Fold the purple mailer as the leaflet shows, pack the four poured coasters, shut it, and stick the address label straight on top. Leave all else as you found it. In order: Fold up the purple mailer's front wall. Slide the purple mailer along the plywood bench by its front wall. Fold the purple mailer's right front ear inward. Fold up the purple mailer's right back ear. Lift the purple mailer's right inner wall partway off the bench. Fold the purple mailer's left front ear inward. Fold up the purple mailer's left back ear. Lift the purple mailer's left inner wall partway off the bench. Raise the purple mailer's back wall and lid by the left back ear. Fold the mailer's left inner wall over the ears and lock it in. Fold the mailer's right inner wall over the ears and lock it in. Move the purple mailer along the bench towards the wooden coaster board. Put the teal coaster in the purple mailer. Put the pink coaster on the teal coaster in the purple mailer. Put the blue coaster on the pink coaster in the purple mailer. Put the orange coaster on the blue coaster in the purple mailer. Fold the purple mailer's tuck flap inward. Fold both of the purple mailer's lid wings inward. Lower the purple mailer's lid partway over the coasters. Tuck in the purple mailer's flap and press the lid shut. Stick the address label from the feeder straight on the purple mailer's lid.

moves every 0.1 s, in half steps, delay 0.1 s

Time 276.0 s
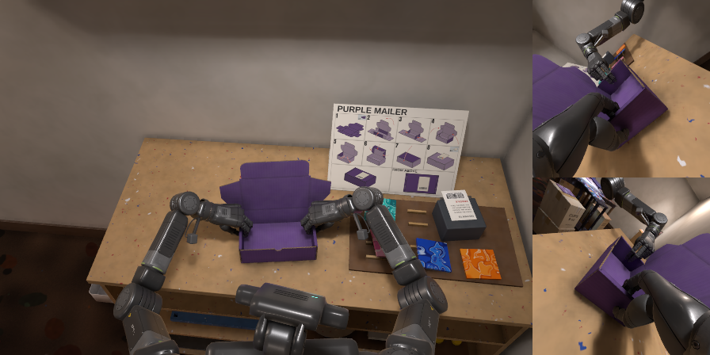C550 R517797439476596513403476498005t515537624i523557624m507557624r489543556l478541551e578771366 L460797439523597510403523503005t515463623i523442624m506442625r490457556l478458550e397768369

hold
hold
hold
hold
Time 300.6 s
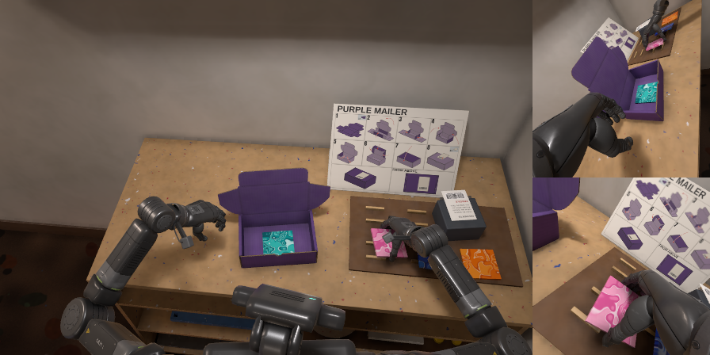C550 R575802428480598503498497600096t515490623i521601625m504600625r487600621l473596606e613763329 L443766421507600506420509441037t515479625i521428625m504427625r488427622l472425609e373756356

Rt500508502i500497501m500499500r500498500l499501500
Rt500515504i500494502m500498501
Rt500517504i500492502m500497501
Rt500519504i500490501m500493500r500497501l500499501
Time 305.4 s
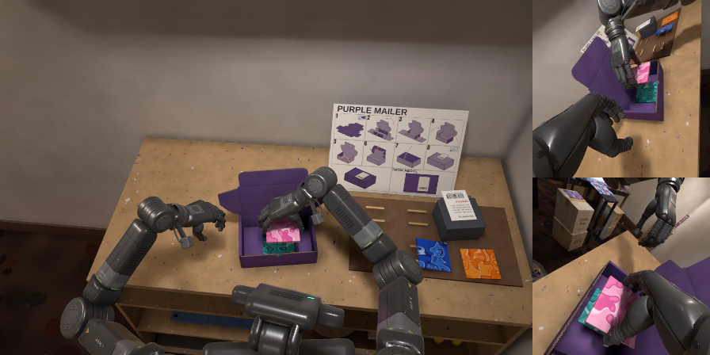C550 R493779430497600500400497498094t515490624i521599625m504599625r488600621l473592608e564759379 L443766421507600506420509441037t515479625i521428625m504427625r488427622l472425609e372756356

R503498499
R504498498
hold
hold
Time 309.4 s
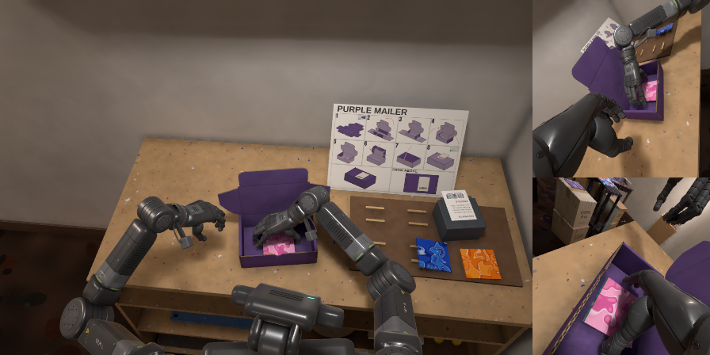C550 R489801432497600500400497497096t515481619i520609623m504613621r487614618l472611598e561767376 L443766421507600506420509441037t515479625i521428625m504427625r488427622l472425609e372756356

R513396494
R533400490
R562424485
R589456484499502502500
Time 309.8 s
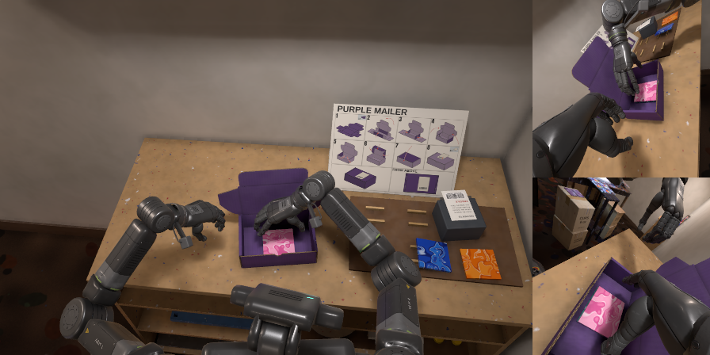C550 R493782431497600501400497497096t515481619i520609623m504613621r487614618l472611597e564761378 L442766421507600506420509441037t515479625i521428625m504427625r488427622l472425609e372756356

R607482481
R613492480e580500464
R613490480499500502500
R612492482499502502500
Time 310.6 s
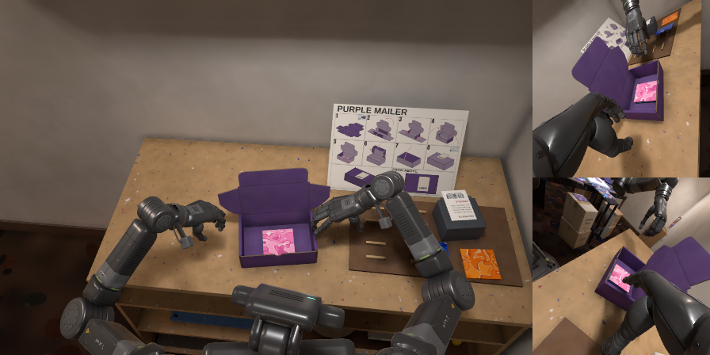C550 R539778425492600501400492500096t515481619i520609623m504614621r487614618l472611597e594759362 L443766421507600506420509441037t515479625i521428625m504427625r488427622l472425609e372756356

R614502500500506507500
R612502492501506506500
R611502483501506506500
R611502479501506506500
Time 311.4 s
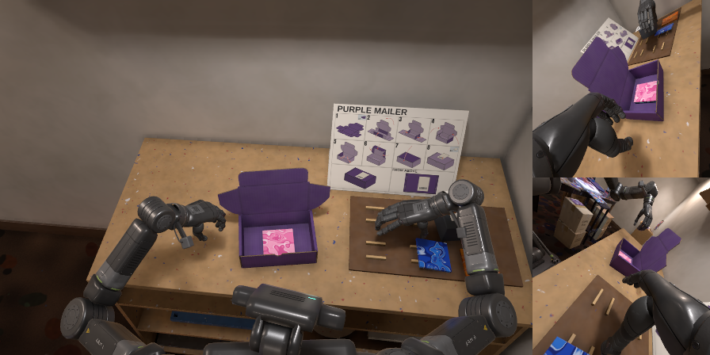C550 R581779420482598503402482507096t515481619i520609623m504614621r487614618l472611597e608755348 L443766421507600506420509441037t515479625i521428625m504427625r488427622l472425609e372756356

R611502476501506506500
R610502478500504507500
R586500482500504504500
R543498489
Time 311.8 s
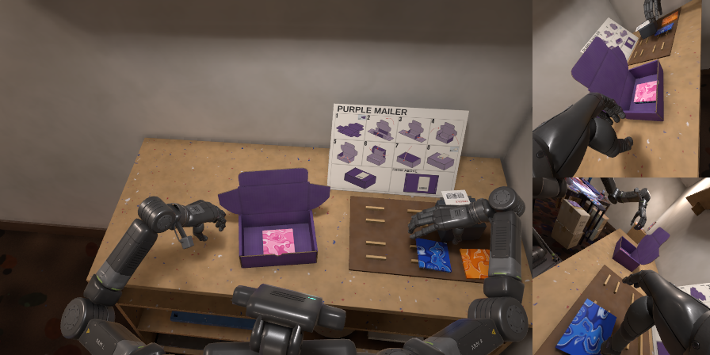C550 R604780416477597505403477511096t515481619i520609623m504614621r487614618l472611597e612751345 L443766421507600506420509441037t515479625i521428625m504427625r488427622l472425609e372756356

hold
R497496498
hold
hold
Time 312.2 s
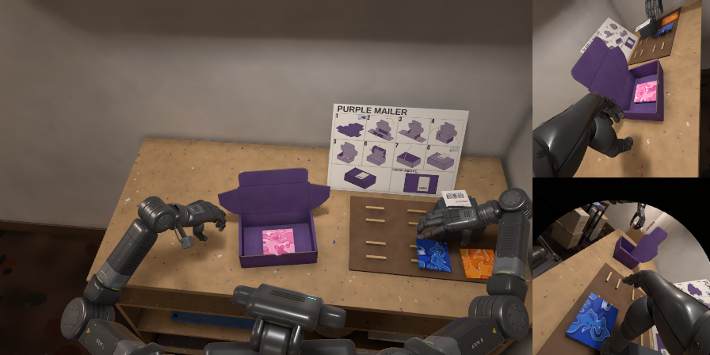C550 R607780415477597505403477512096t515481619i520609623m504614621r487614618l472611597e612750345 L443766421507600506420509441037t515479625i521428625m504427625r488427622l472425609e373756356

hold
hold
R496496500
hold
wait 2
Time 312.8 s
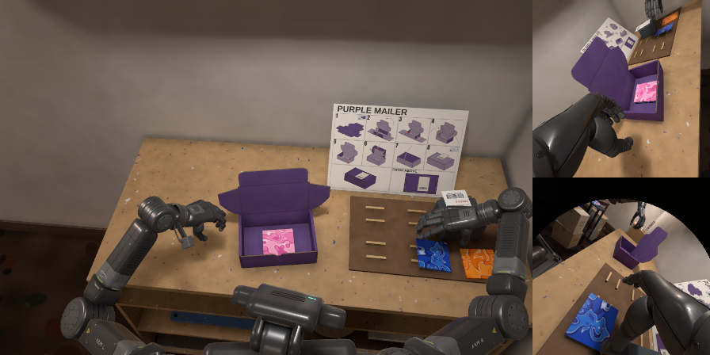C550 R607780415478597505403477512096t515481619i520609623m504614621r487614618l472611597e612750345 L443766421507600506420509441037t515479625i521428625m504427625r488427622l472425609e373756356

R498526496
R499556494
R499574494
R500568496499500502500
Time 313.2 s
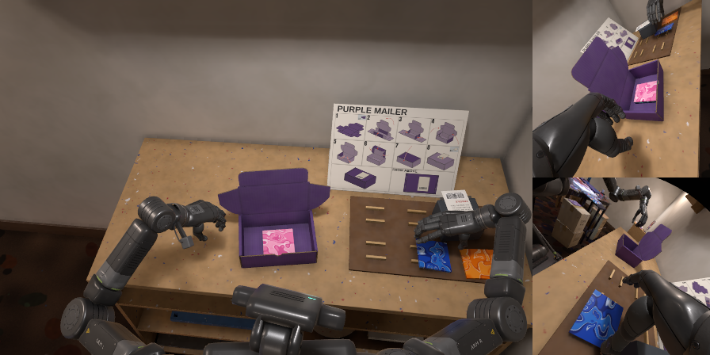C550 R606787415477597505403477512096t515481619i520609623m504614621r487614618l472611597e611752345 L443766421507600506420509441037t515479625i521428625m504427625r488427622l472425609e373756356

R500554496
R499538497
R499530497
R499526497
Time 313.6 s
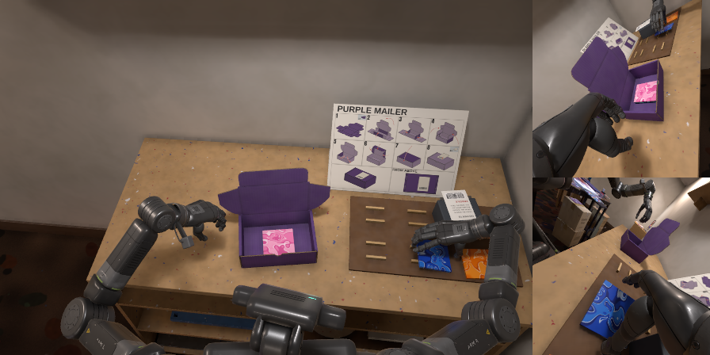C550 R607798415476597504404476512096t515481619i520609623m504614621r487614618l472611597e609756345 L443766421507600506420509441037t515479625i521428625m504427625r488427622l472425609e373756356

R498516499
hold
hold
hold
Rt500506503i501492502m500494503r500494503l500494504
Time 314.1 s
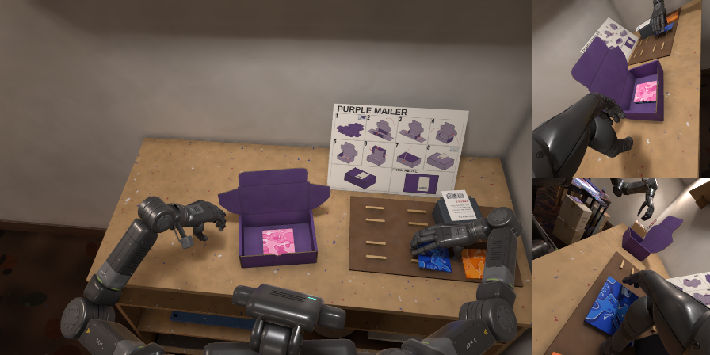C550 R607801415477597504404476512096t515481619i520609623m504614621r487614618l472611597e608757346 L443766421507600506420509441037t515479625i521428625m504427625r488427622l472425609e373756356

Rt500511505i501486503m500489504r500489504l500490507
Rt500512505i500488501m500488503r500488503l500490506
Rt500511503i500506498m500489501r500490501l500492504 L498498499
Rt501500500m500494500l500495503
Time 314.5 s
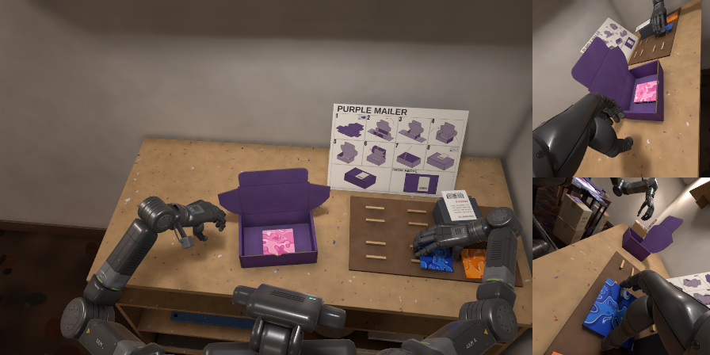C550 R607801415477597504403477512096t515486622i521596627m504603625r488603621l472602604e609757346 L443766421507600506420509441037t515479625i521428625m504427625r488427622l472425609e373756356

R497498498t500498499m500495500r500495500l500499501
Rt500503501i500495501m500499500r500495500l501497502
Rt500511503i500491502m500499501
Rt500518504i500489502m500498500r500499500
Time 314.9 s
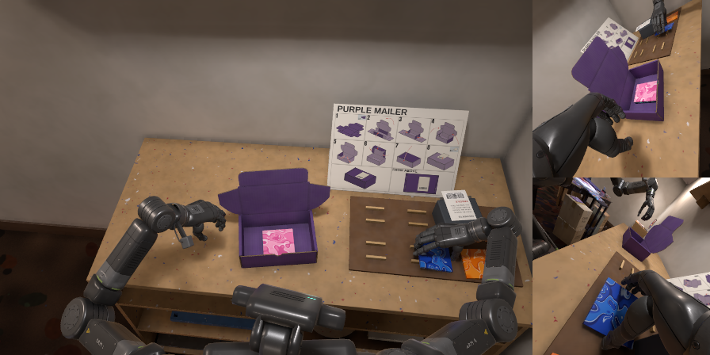C550 R607801415477597504403477512096t515486622i521602625m504598625r488596621l472597606e609757346 L443766421507600506420509441037t515479625i521428625m504427625r488427622l472425609e373756356

Rm500496500r500497501
Rt500519504i500490501m500492500l500498501
Ri500489501l500497501
R497500498500500500500r500498500
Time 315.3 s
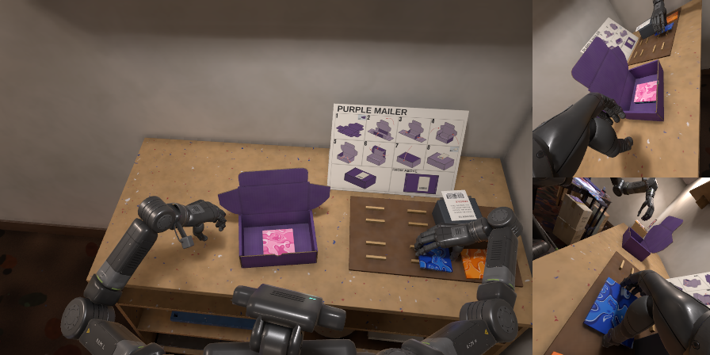C550 R607801415477597504403477512093t515489623i521597626m504598625r488595622l473594607e609757346 L443766421507600506420509441037t515479625i521428625m504427625r488427622l472425609e373756356

hold
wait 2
R498492499
R498482499
R498464499
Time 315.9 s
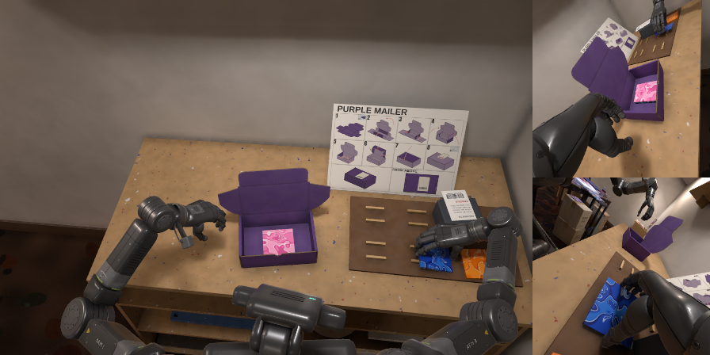C550 R607800415477597504403477512093t515489623i521597626m504597625r488594622l473592608e609757346 L443766421507600506420509441037t515479625i521428625m504427625r488427622l472425609e373756356

R496448500i499490501r500498500e514480493
R476440501501498498500t501509501i500496500m500497500r500499500l500504499e514482490
R452440505499498497500t500505500
R441456510499498497500t500486497i500508499m500504500r500503500
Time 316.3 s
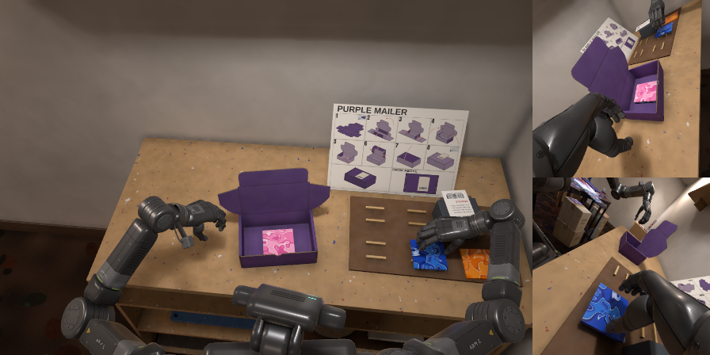C550 R604791415478597504403477511064t515509627i521586627m504590625r488592622l472594607e611754344 L443766421507600506420509441037t515479625i521428625m504427625r488427622l472425609e373756356

R463480505t500489497
R484494502t500493498
Rt500501500i500498500m500499500
R499498497500500500500t500498500i500502500m500503500r500502500l500502499
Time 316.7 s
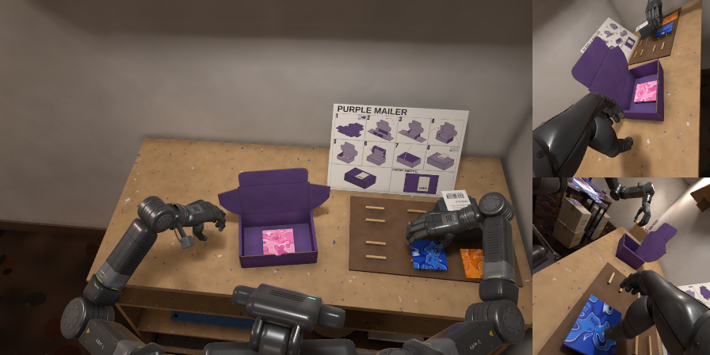C550 R598787417479598503403479511080t515499625i521594626m504594625r488595622l472596607e611754344 L443766421507600506420509441037t515479625i521428625m504427625r488427622l472425609e373756356

R502498497500500496500t500492500i500509500m500509500r500508500l500506497
R506498494498500492500t500487497i500514497m500514499r500513499l500508496
R509498494498500489500t500485494i500515494m500516496r500516496l500510494
R510498495498500489500
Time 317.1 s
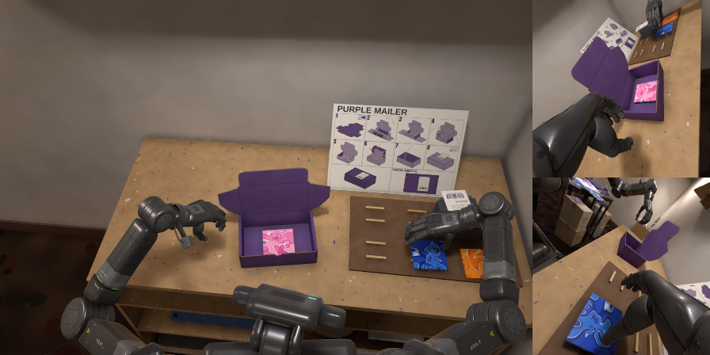C550 R599787416482598502402482511096t515488623i521604624m504605625r488606621l472603603e611754344 L443766421507600506420509441037t515479625i521428625m504427625r488427622l472425609e373756356

R509498497499500487500
R509498497499498487500t501498499l500504497
R509498497499498487500t500499500
R510498495498500489500t499498499l499504497
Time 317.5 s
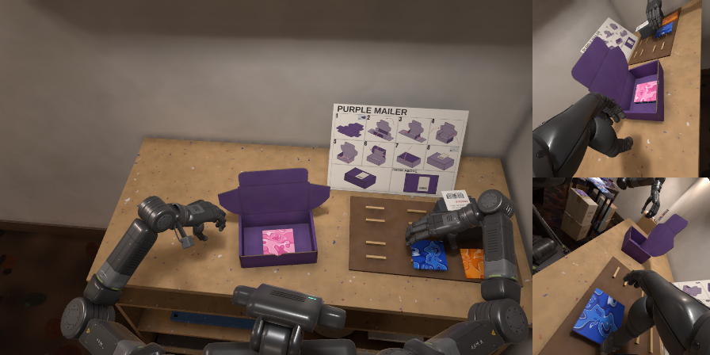C550 R602787416491600501401491510096t516481619i521612620m504613622r487614618l473606601e612752343 L443766421507600506420509441037t515479625i521428625m504427625r488427622l472425609e373756356

R506498494498500492500t500499500
hold
R499498497
Rl499504497
Rt499500500
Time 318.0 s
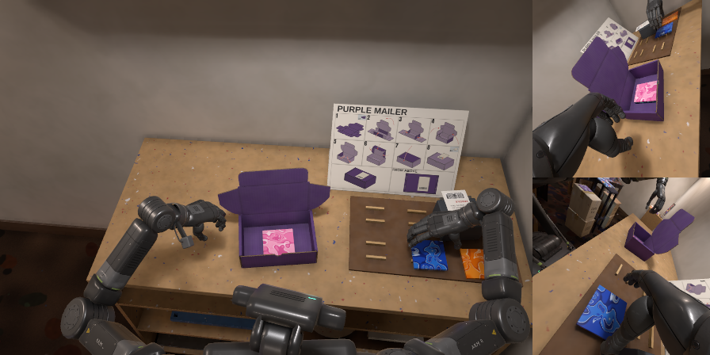C550 R603788415495600500401495510096t516480620i521612620m504613622r487614618l473607601e612751343 L443766421507600506420509441037t515479625i521428625m504427625r488427622l472425609e373756356

R498506499501500498500
R497532498l499504497
R497554498500500496500
R499554497
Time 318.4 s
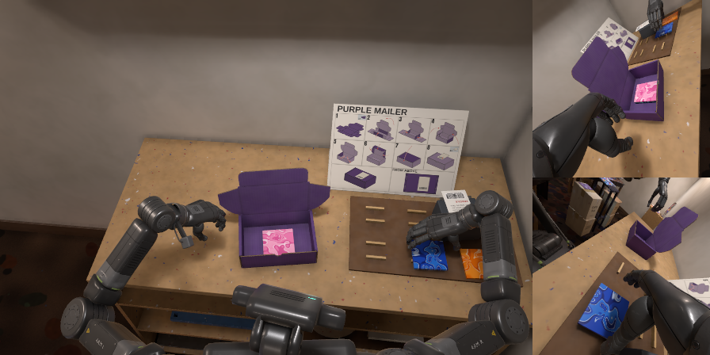C550 R603792415496600500401496510096t515480619i521612620m504613622r487614618l472608599e612752343 L443766421507600506420509441037t515479625i521428625m504427625r488427622l472425609e373756356

R499542497
R498532499l499503498
R498526499
Rl500502499
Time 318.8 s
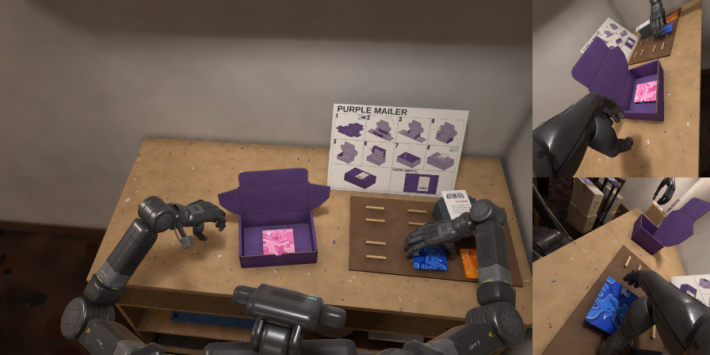C550 R603801415497600500401497510096t515480619i521612620m504613622r487614618l472610598e611756343 L443766421507600506420509441037t515479625i521428625m504427625r488427622l472425609e373756356

R499502497
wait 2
Rt500503501i500501500m500498501r500498501l500499500
Rt500509504i500495503m500493504r500492504l500494504
Rt500513505i500490506m500488504r500487503l500491506
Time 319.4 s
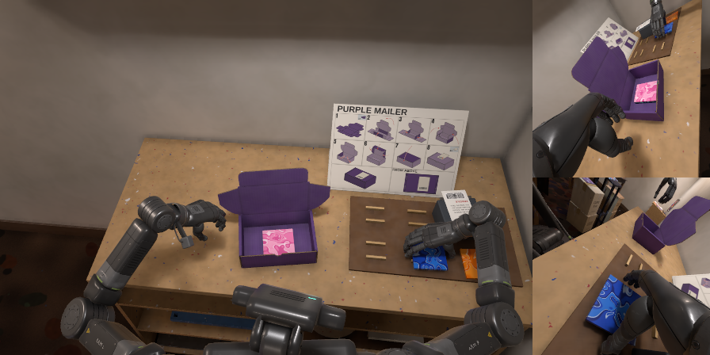C550 R603802415497600500401497510096t515482620i521613620m504612622r488613619l472610598e611756343 L443766421507600506420509441037t515479625i521428625m504427625r488427622l472425609e373756356

Rt500512503i500488505m500487502r500488502l500490507
Rt500510501i500489502m500489500
Rt500496499i500496501m500501500r500499500l500494503
Rt500503501i500497501m500501500r500498501
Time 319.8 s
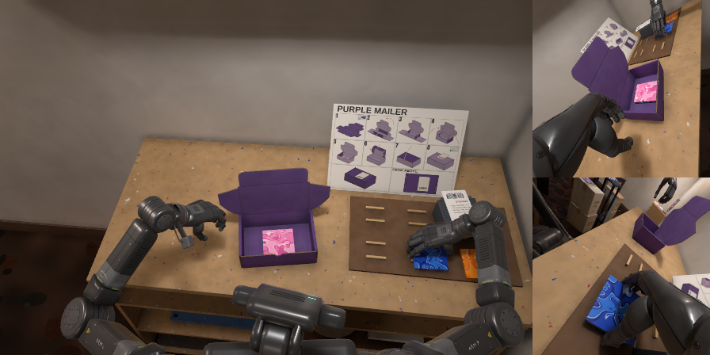C550 R603802415497600500401497510095t515490623i521601625m504600625r487601621l472598606e611756343 L443766421507600506420509441037t515479625i521428625m504427625r488427622l472425609e373756356

Rt500511503i500495502m500499501
Rt500517504i500493502m500496501r500497501l500502499
Rt500515503r500498500
Rt500518504i500488501m500493500l500499500
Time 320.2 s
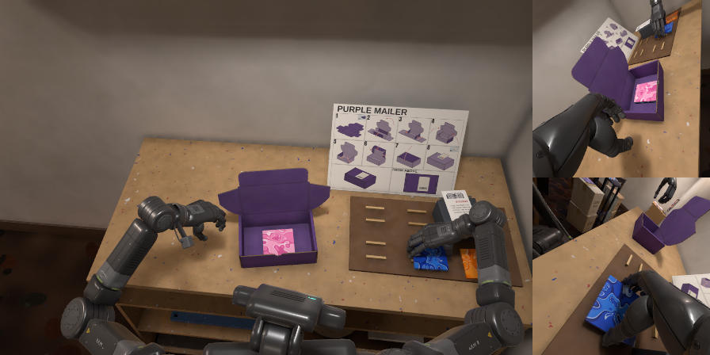C550 R603802415497600500401497510095t515491624i521601625m504601626r487601622l473595607e611756343 L443766421507600506420509441037t515479625i521428625m504427625r488427622l472425609e373756356

hold
Ri500489501
Ri500491501m500495500r500497500
hold
hold
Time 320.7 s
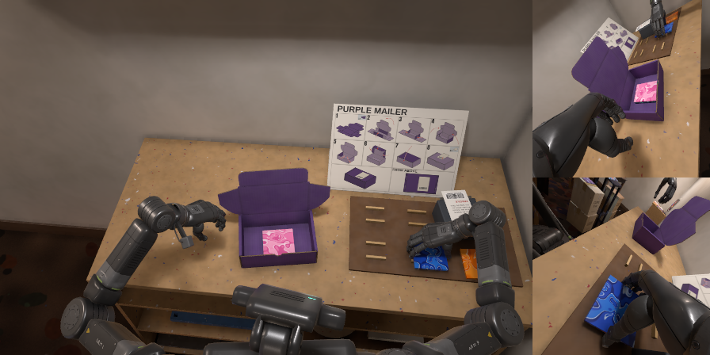C550 R603802415497600500401497510095t515490624i521600625m504600625r487600621l473590609e611756343 L443766421507600506420509441037t515479625i521428625m504427625r488427622l472425609e373756356

R498492499
R498482499
R498464499
R494446498
R473436501
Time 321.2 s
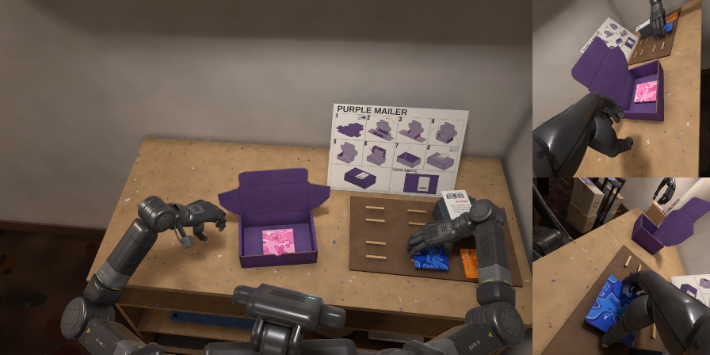C550 R603799415497600500401497510095t515490624i521600625m504600625r487600621l473590609e611755343 L443766421507600506420509441037t515479625i521428625m504427625r488427622l472425609e373756356

R447436509500498500500
R416446515500496500500
R397460519500494500500e484504525
R387472520500494500500e479508529
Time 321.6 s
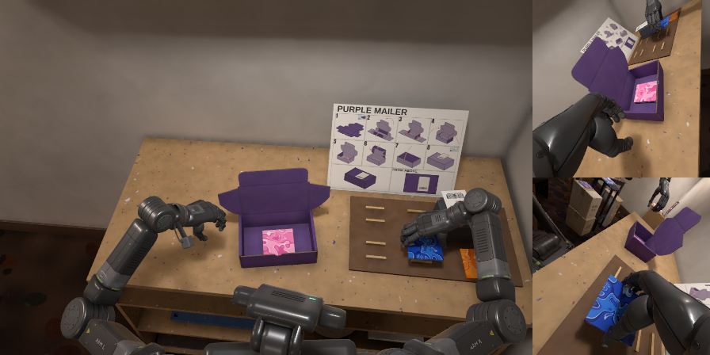C550 R594788417498600500400498509095t515490624i521600625m504600625r487600621l473590609e611754344 L443766421507600506420509441037t515479625i521428625m504427625r488427622l472425609e373756356

R386472522502494501500e473510535
R386472522e466510542
R387470520499496502500e461508546
R385472519499494502500e457508548
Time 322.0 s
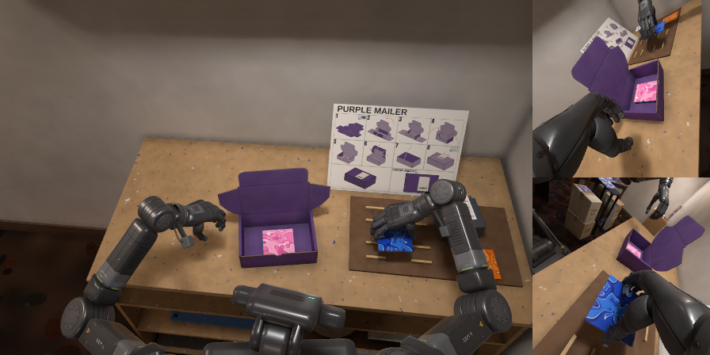C550 R572782422498600500400498505095t515490624i521600625m504600625r487600621l473590609e606755351 L443766421507600506420509441037t515479625i521428625m504427625r488427622l472425609e373756356

R388476515500494500500t498519504r501496501
R386482507502494501500
R382488498
R383492493502496501500
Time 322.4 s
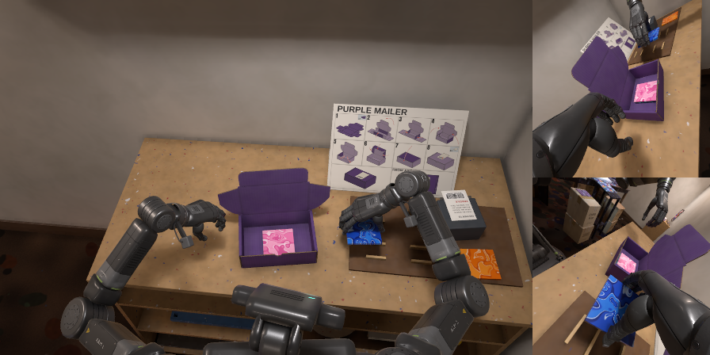C550 R549778425498600500400498501095t514490624i521600625m504600625r488600621l473590609e597757361 L443766421507600506420509441037t515479625i521428625m504427625r488427622l472425609e373756356

R383494493500494500500t500518504r500497501
R385496502
R385500509
R386504514502498501500r500498500
